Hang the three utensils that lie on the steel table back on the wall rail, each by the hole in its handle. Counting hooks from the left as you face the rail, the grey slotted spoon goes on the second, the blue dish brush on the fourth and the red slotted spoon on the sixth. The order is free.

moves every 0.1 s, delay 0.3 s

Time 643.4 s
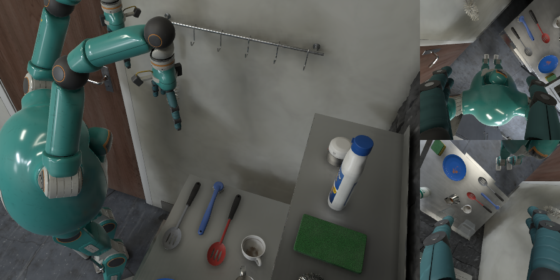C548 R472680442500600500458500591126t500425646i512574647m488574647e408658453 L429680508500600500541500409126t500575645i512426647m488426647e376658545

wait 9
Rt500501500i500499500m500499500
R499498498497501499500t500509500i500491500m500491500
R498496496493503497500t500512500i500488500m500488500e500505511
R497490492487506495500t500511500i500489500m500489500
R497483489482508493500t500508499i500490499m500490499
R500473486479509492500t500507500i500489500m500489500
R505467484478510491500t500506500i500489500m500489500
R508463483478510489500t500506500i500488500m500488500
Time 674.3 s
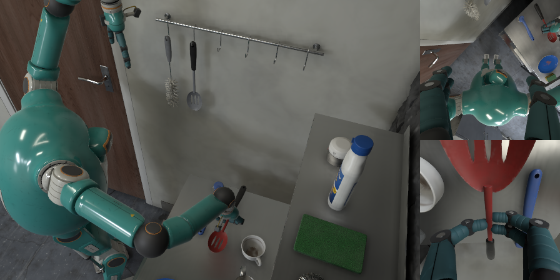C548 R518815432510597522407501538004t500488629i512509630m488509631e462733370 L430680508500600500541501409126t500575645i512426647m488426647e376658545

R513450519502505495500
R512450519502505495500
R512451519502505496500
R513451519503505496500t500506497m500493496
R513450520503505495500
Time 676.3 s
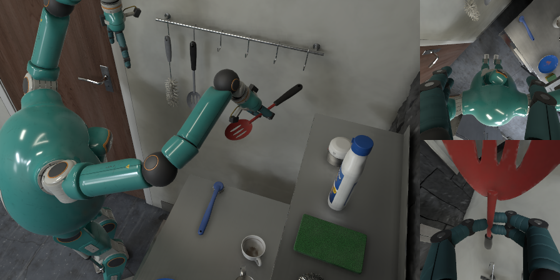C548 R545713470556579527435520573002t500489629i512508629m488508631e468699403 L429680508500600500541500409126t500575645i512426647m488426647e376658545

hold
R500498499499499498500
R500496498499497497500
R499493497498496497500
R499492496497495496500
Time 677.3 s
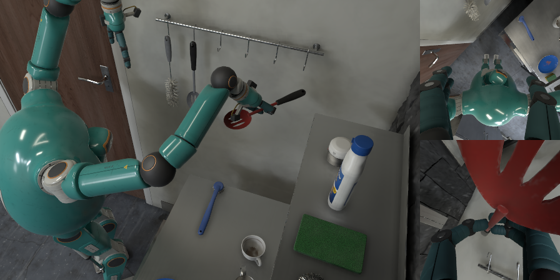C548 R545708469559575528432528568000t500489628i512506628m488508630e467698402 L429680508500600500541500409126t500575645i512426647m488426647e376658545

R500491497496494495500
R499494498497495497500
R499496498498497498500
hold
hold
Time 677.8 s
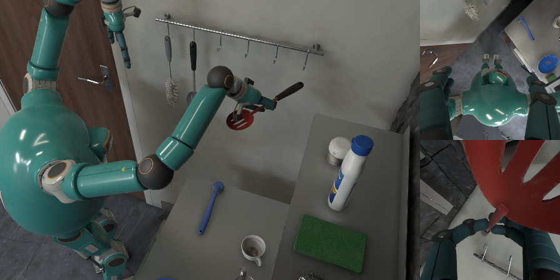C548 R545703467564571530428541556000t500490629i512506629m488508631e466696399 L429680508500600500541500409126t500575645i512426647m488426647e376658545

hold
R501500500500500499500
R501500500500499497500
R501500499499498494500
R501500499498497493500
R502501499497496492500
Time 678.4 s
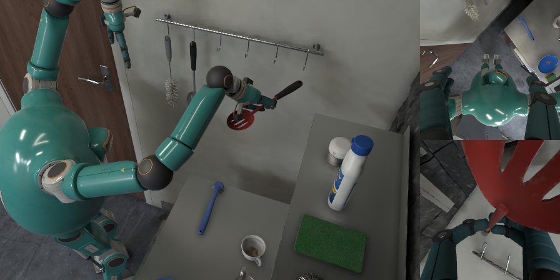C548 R545702467564570530428543554000t500490629i512506629m488508631e465696398 L429680508500600500541500409126t500575645i512426647m488426647e376658545

R502501500497496492500
R501501500498497492500
R501500500498497492500
R501500499499497494500
R501500500499498497500
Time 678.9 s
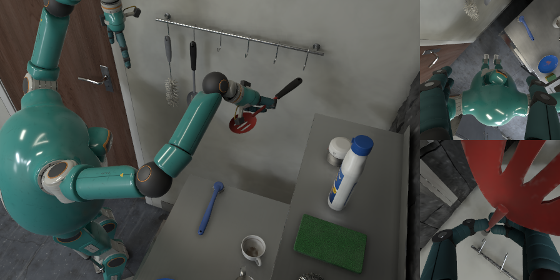C548 R546702466571563531431554549000t500490629i512506629m488508631e465698394 L429680508500600500541500409126t500575645i512426647m488426647e376658545

R500500500
hold
hold
hold
R501491501500500499500
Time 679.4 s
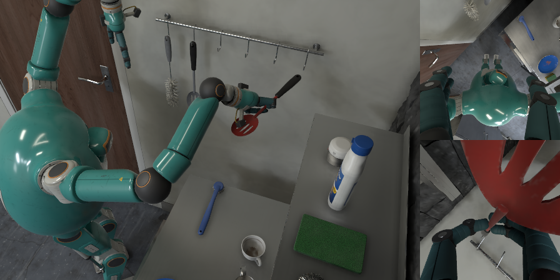C548 R547702466575557533434561545000t500490629i512506629m488508631e465699391 L429680508500600500541500409126t500575645i512426647m488426647e376658545

R503482503
R504477505
R505479507m500491495
R508486509
R510492511
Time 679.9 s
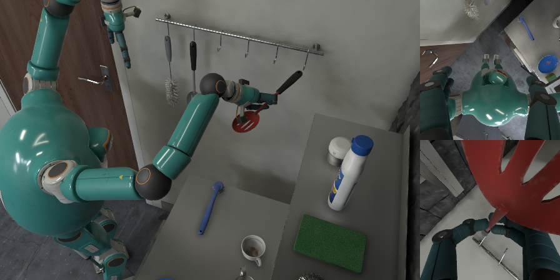C548 R547697467576557533435561545000t500490629i512506629m488508631e465698392 L429680508500600500541501409126t500575645i512426647m488426647e376658545

R509498509500500499500
R507501507
R504505503
R501508502
R500509501
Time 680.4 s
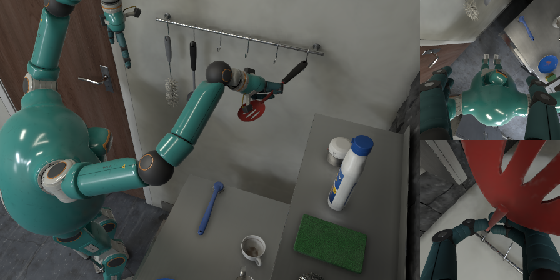C548 R552692472576556533435562544000t500490629i512506629m488508631e466695401 L430680508500600500541500409126t500575645i512426647m488426647e376658545

R500509500
R499508499
R499505498
R499503499
R500503500
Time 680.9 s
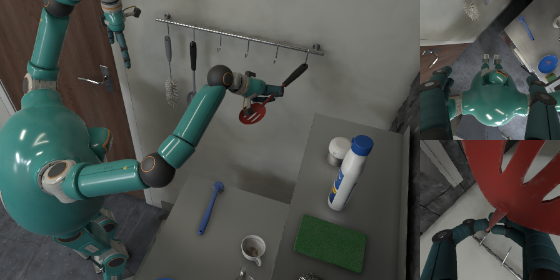C548 R552697473576556533435562545000t500490629i512506629m488508631e467697401 L430680508500600500541500409126t500575645i512426647m488426647e376658545

hold
hold
hold
R501504501503499499500e499500494
R502508502506499498500
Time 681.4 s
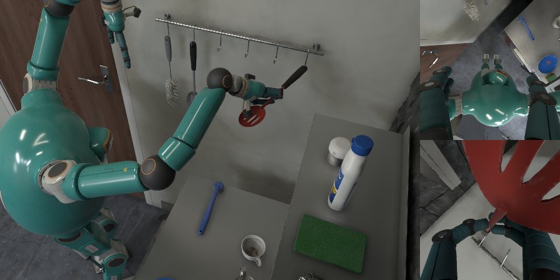C548 R552698472576556533435562545000t500490629i512506629m488508631e467698400 L429680508500600500541500409126t500575645i512426647m488426647e376658545

R503514502509499496500
R504517502512498495500
R505520503514498494500
R505520504514498494500
R506521506515497493500
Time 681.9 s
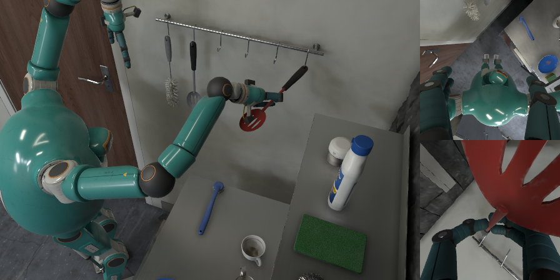C548 R553702473578549539437560550000t500490629i512506629m488508631e467700396 L429680508500600500541500409126t500575645i512426647m488426647e376658545

R508522507516496492500
R509524508515496492500
R509523509515496492500
R510521512516496491500t500506496i500499500m500491494
R510520515515497491500
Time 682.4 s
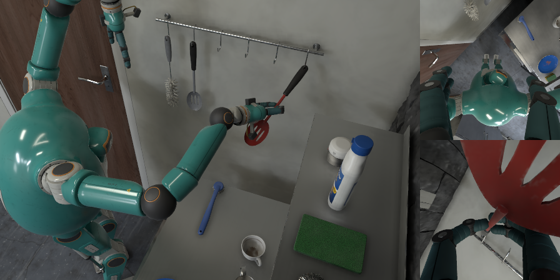C548 R557713477580527554441552562000t500490629i512506629m488508631e467712386 L429680508500600500541500409126t500575645i512426647m488426647e376658545

R510518516514497491500
R510516517514497490500e506569523
R511514517515497490500e502581537
R514514516515498491500e496578549
R516512516515498490500e492560554
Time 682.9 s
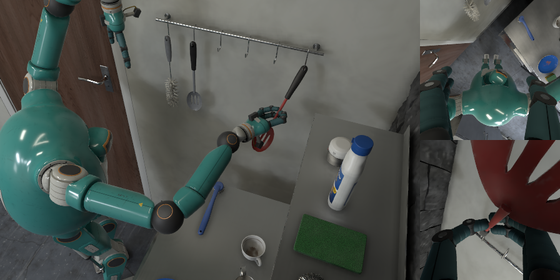C548 R562723484578499563444542571000t500490629i512506629m488508630e471734388 L429680508500600500541500409126t500575645i512426647m488426647e376658545

R517515520514499490500t500505498i500498498m500492496
R518516525514499490500t500505497i500497498m500495499
R516510524515499490500t500503499
R511505518513499491500t500501500i500499500m500499501
R507503513509500493500t500500501i500501501m500500501e502483531
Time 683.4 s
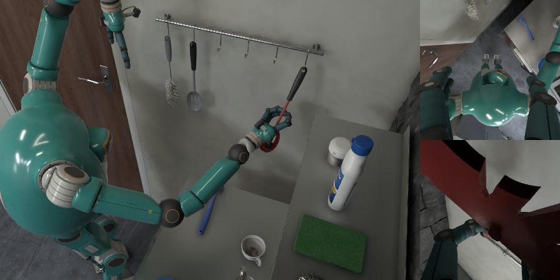C548 R569731493573469561447531579000t500494627i512505628m488502627e469767411 L430680508500600500541500409126t500575645i512426647m488426647e376658545

R504502506m500499501e503486516
R503501501i500500501e501494506
R501499499501500500500e500499501
Rt500501500i500499500
R500500500
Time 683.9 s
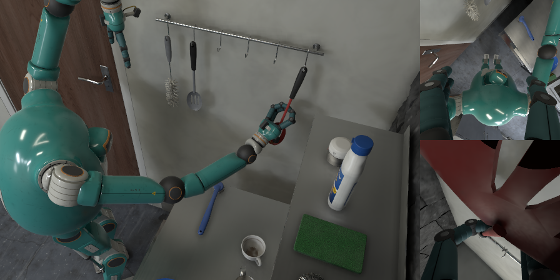C548 R573733500567451556449524583000t500493628i512505629m488503629e469763431 L429680508500600500541500409126t500575645i512426647m488426647e376658545

hold
Rt500498500i500502500m500502500
R500500500t500490502i500511501m500511501
Rt500483501i500519501m500519501
Rt500482502i500519501
Rm500515500
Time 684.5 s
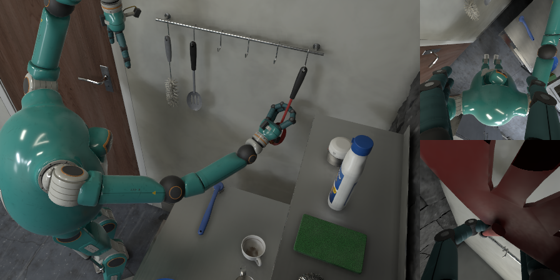C548 R574733500567451555449523583000t500493628i512505630m488503629e469763431 L429680508500600500541500409126t500575645i512426647m488426647e376658545

Rm500509500
hold
hold
Rt500500499
hold
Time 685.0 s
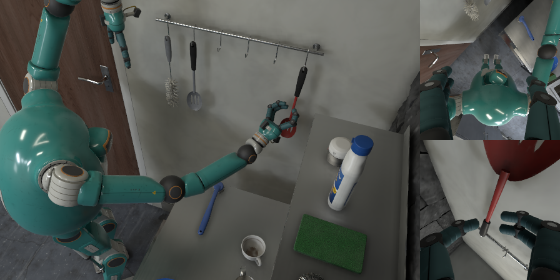C548 R574733500567451555449523583033t500474630i512525631m488524630e469763431 L429680508500600500541500409126t500575645i512426647m488426647e376658545

hold
R501499500
R501499501
Re502496497
hold
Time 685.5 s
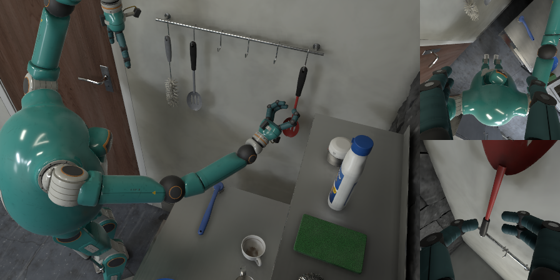C548 R574733500567451555449523583036t500473630i512526631m488526630e469763431 L429680508500600500541500409126t500575645i512426647m488426647e376658545

R500500499
R498501498
R495503495
R491505490e497513480
R487507485e496518473
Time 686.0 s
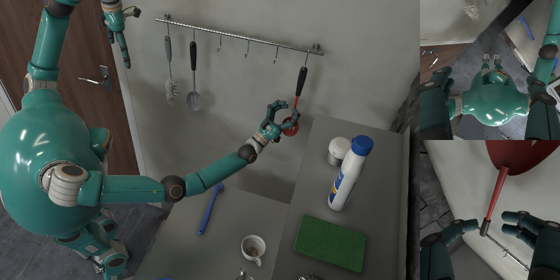C548 R574733500567451555449523583036t500473629i512526631m488526630e470762431 L430680508500600500541500409126t500575645i512426647m488426647e376658545

R484509482e493522470
R482511480e489525471
R486506486e491518480
R493502493e496507492
Re499501499
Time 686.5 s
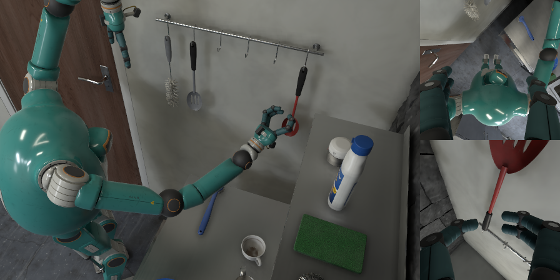C548 R569736494567451555449523583036t500473629i512526631m488526630e468770420 L429680508500600500541500409126t500575645i512426647m488426647e376658545

hold
hold
R497502500497500500500
R492505499493501500500
R484511496486502500500
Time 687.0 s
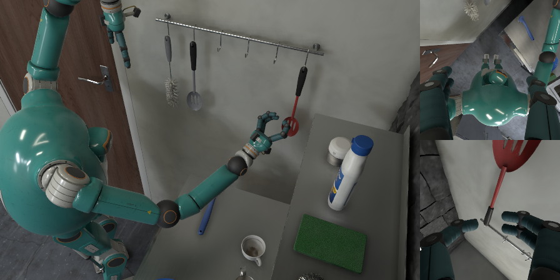C548 R565737490567450555449523583036t500473629i512526631m488526630e465775415 L429680508500600500541500409126t500575645i512426647m488426647e376658545

R475517495478503500500
R470520493473502499500
R470521493472501498500
R472521493471500497500
R474522494471498496500
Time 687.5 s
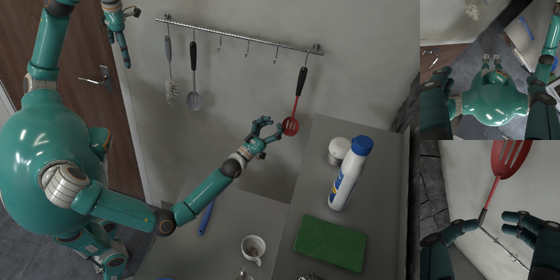C548 R558742489569463562451539578036t500473629i512526631m488526630e461781408 L430680508500600500541500409126t500575645i512426647m488426647e376658545

R476521493471497495500
R478521493472495495500
R479520493472494494500
R480520492472493494500
R481520492473491494500
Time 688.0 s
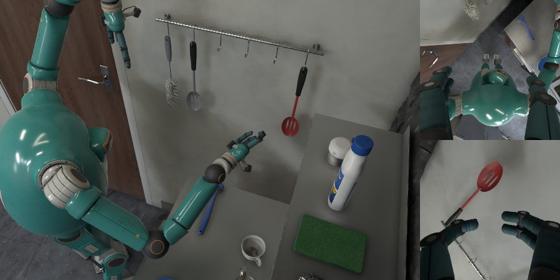C548 R544754485567495574455577546036t500473629i512526631m488526630e457780389 L429680508500600500541500409126t500575645i512426647m488426647e376658545

R482520492473490493500
R483519492474489493500
R484519491474487493500
R485519491475486493500
R485519491476485493500
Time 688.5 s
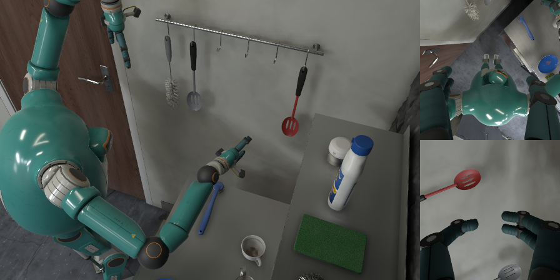C548 R533766481558526578464593496036t500473629i512526631m488526630e460758373 L429680508500600500541500409126t500575645i512426647m488426647e376658545

R486518492476484493500
R487518492477483493500
R487518492477482493500
R487518492478481494500
R488518492479480494500
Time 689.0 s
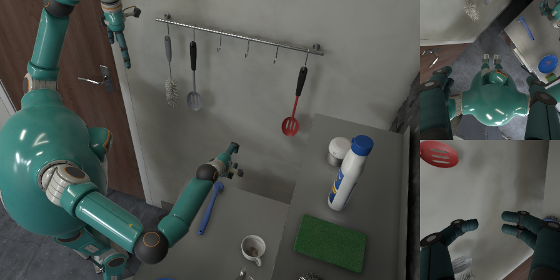C548 R524777476544553572484584448036t500473629i512526631m488526630e461741369 L429680508500600500541501409126t500575645i512426647m488426647e376658545

R489519492479480494500
R490518492479479495500
R490517492480478496500
R490518492481478496500
R490518491482478496500e508496513
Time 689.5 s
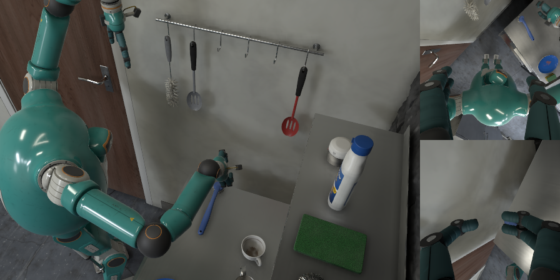C548 R518786472530573561514560421036t500473629i512526631m488526630e463737372 L429680508500600500541501409126t500575645i512426647m488426647e376658545

R490518491482477497500
R491517491482477499500
R491517492482476500500
R491517492482476500500
R490518492483476501500
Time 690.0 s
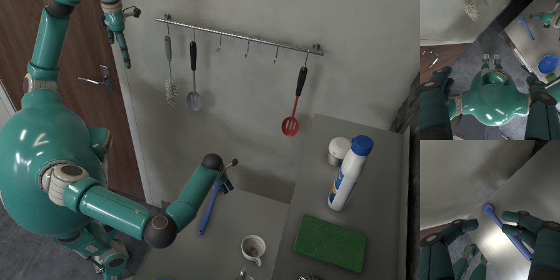C548 R511798466514591538555525420036t500473629i512526631m488526630e467736378 L430680508500600500541501409126t500575645i512426647m488426647e376658545

R491518492483477502500
R492517492484479503500
R492514493486481503500
R494511494489486503500
R496507496493491502500
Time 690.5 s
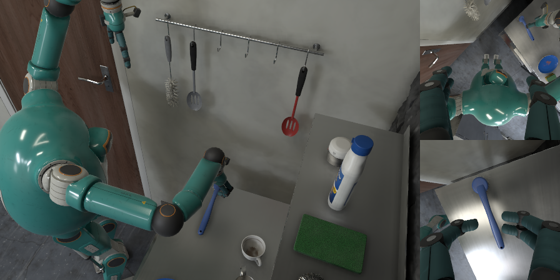C548 R506807461502599511585504447036t500473629i512526631m488526630e471737389 L429680508500600500541500409126t500575645i512426647m488426647e376658545

R498504498496495501500
hold
R500500500
hold
hold
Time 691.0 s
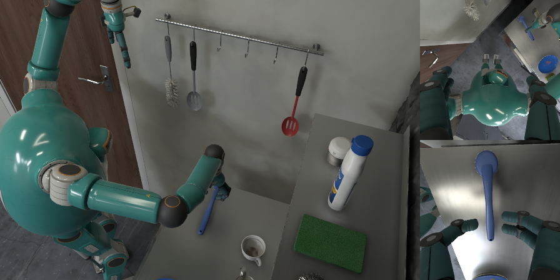C548 R503812458498600493595500468036t500473629i512526631m488526630e473739395 L429680508500600500541500409126t500575645i512426647m488426647e376658545

R499510501
R498524501500501500500
R497531501
R498529501
R500521500
R500514500
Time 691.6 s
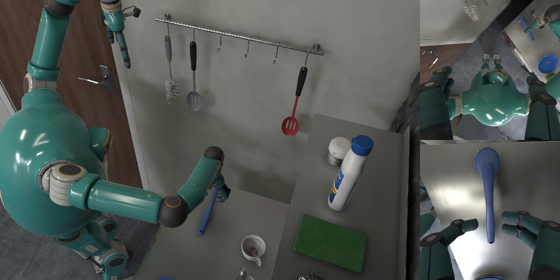C548 R503817458498600493595500468036t500473629i512526631m488526630e473741396 L429680508500600500541500409126t500575645i512426647m488426647e376658545

R500507500
hold
hold
R500500500t500502500i500498500m500499500
Rt500505500i500495500m500495500
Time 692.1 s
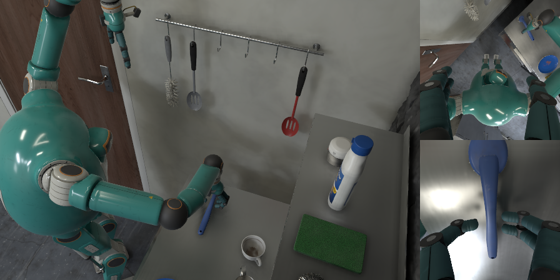C548 R502827458497600493594500467036t500473629i512526631m488526630e473747398 L429680508500600500541500409126t500575645i512426647m488426647e376658545

Rt500505500i500495500
Ri500495500m500495500
Rt500502500i500495500m500495500
Rt500502500i500495500m500495500
Rt500503500i500495500m500495500
Rt500503500i500495500m500495500
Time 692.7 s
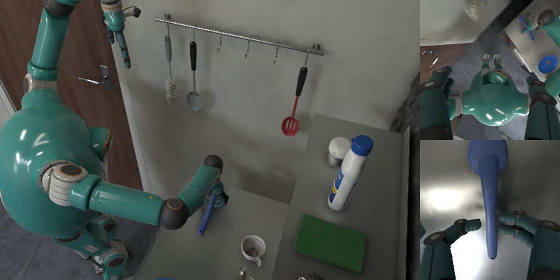C548 R502827458498600493594500467026t500478629i512521631m488522630e473747398 L429680508500600500541500409126t500575645i512426647m488426647e376658545

Rt500504500i500495500m500495500
Rt500504500i500495500m500495500
Rt500504500i500495500m500495500
Rt500500499i500499499m500500501
Rt500503497i500497498m500498498
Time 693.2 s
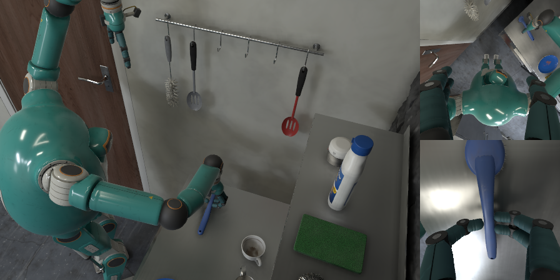C548 R502827458498600493594500467015t500482630i512514631m488514630e473747398 L429680508500600500541500409126t500575645i512426647m488426647e376658545

Rt500507495i500495496m500495496
Rt500509495i500493496m500493496
R500497500t500508496
R500493500t500509496i500493497m500492497
R500487500i500493497
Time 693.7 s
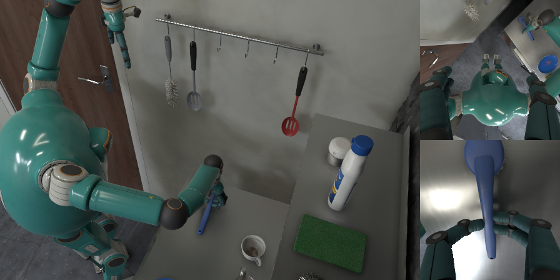C548 R502827458497600493594500467012t500483629i512512630m488513630e473747398 L430680508500600500541500409126t500575645i512426647m488426647e376658545

R500482500m500492496
R500479500
R500478501
R500484501
hold
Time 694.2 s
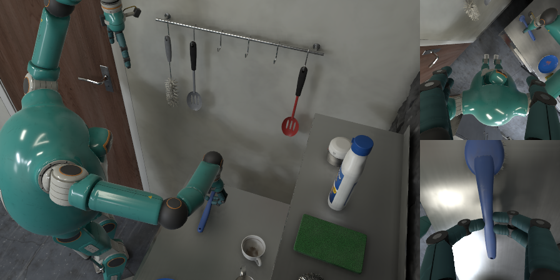C548 R502821458498600493594500467012t500483630i512511630m488513631e473744397 L429680508500600500541500409126t500575645i512426647m488426647e376658545

hold
hold
R501496501501504500500
R501490502502508500500
R502481503502514500500
R502475505503519501500
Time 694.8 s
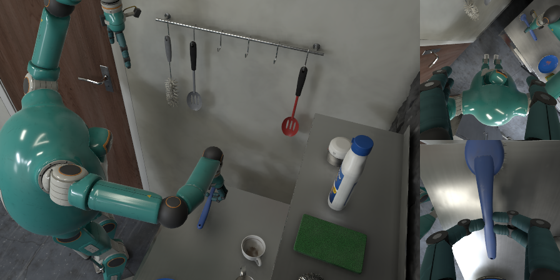C548 R502816458498600493594500467011t500483630i512511630m488513630e473741396 L430680508500600500541500409126t500575645i512426647m488426647e376658545

R503471506504523501500
R503470505504524501500
R503470506503524501500
R502470506503524501500
R502471506503524501500e499484497
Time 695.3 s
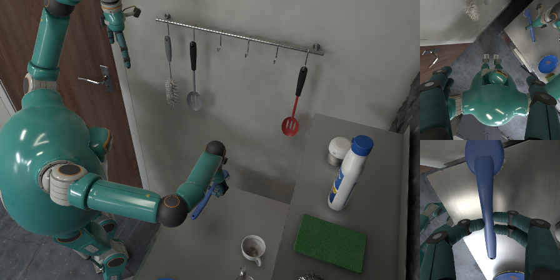C548 R503806460496600499582503442011t500483630i512511630m488513630e473737395 L429680508500600500541500409126t500575645i512426647m488426647e376658545

R502470506504524501500
R502471506504524501500
R502470506503524501500
R502470506503524501500
R502471506503524501500
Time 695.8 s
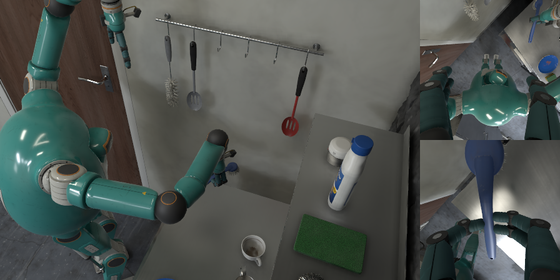C548 R504790464495600507548509413011t500483630i512511630m488513630e473730393 L430680508500600500541501409126t500575645i512426647m488426647e376658545

R502471506503524501500
R502471507504524501500
R502471507504525501500
R501471506503524501500
R501471506503524501500
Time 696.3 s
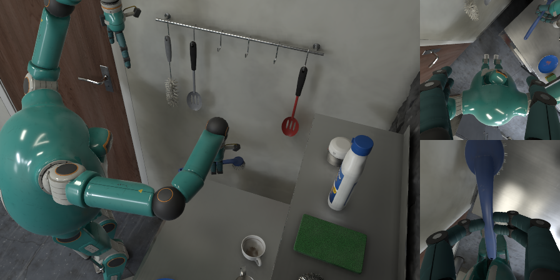C548 R506776467498599514510514402011t500483630i512511630m488513630e472723393 L429680508500600500541500409126t500575645i512426647m488426647e376658545

R501471507504524502500
R501471507504524502500
R501471506504524502500
R501471506504524501500
R502471506504524501500
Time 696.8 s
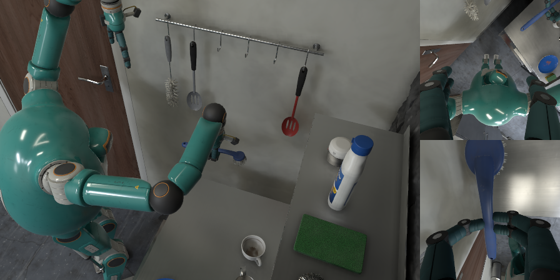C548 R506760471504598520466520408011t500483630i512511630m488513630e471717393 L429680508500600500541500409126t500575645i512426647m488426647e376658545

R502471507504524502500
R501471507505524502500
R501471507505524502500e496483506
R502471506505524502500
R502472507504524501500
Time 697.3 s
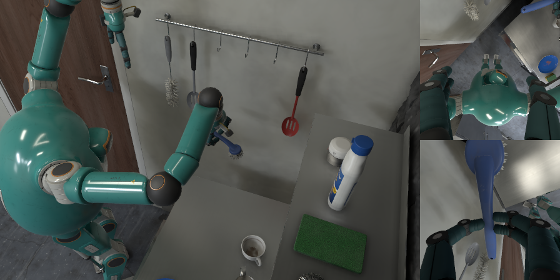C548 R508743474511596525426525437011t500483630i512511630m488513630e470710396 L429680508500600500541500409126t500575645i512426647m488426647e376658545

R502471507504524501500
R501471507505523502500
R501471507505524502500
R502471507505524501500
R502471507505524501500
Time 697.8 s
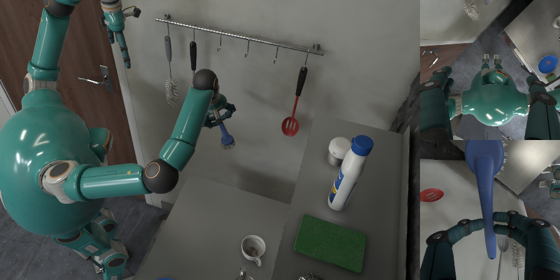C548 R509727478520595526406526478011t500483630i512511630m488513630e468701400 L429680508500600500541501409126t500575645i512426647m488426647e376658545

R503471507506524501500
R502471507506523501500
R502474506505521501500
R502478505504518501500
R501484504502513500500
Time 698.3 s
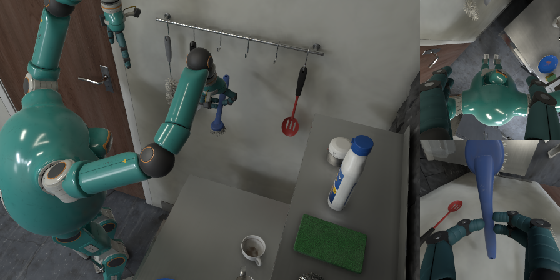C548 R510712482528593525405523523011t500483630i512511630m488513630e466693408 L429680508500600500541501409126t500575645i512426647m488426647e376658545

R501490502501508500500
R501496501501504500500
hold
hold
Ri500494498m500491495
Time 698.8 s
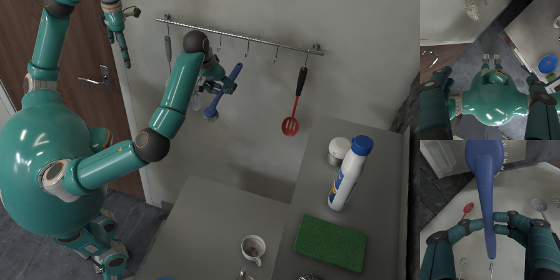C548 R511702484533592521416519550011t500483630i512511630m488513630e463687415 L429680508500600500541500409126t500575645i512426647m488426647e376658545

R500498500
R501491502500500499500
R501484505499500498500
R502480508499500498500
R504481510499500498500
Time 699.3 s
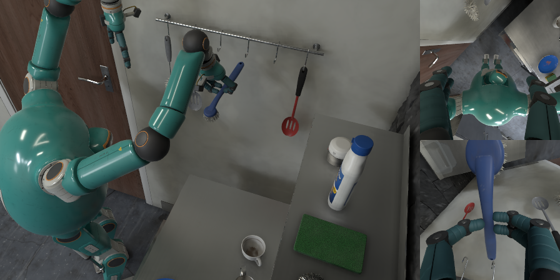C548 R511701484534592521416519551012t500483630i512511631m488512630e463687415 L429680508500600500541500409126t500575645i512426647m488426647e376658545

R506486511
R507493512
R506499511
R504502509
R503504505
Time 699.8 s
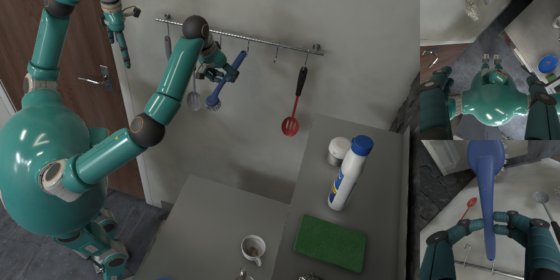C548 R513692489536591520417522551011t500483630i512511631m488512630e459682425 L429680508500600500541500409126t500575645i512426647m488426647e376658545

R502507502
R501509501
R501509500
R500508499
R499506498
